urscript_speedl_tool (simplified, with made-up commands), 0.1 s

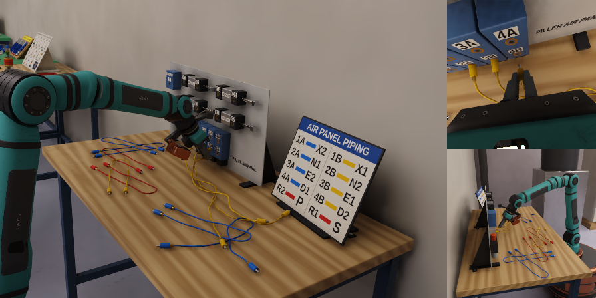R -36 545 1522, 45 84 31, 57 0 -82, 12. Base. Camera 617, 2 32 95, 100 -5 0

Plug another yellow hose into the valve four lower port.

speedl(in_tool([0.039, 0.007, -0.007, 0.00, 0.04, 0.00]), a=5)
rq_move(255)
set_base([0.000, 0.000, 0.00])
